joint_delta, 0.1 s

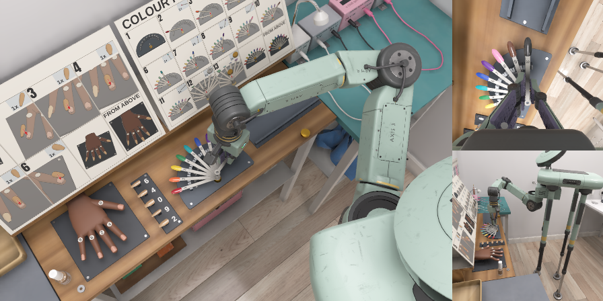R joints 30 109 -76 125 -66 89 -34, 517 226 67, 0 1 -100, -74 -67 -1, 7. Torso joints 555. Base. Camera 109 338 1048, 40 -10 -91, -24 -97 1

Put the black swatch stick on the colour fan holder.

R496501493501498499507493 B500500500
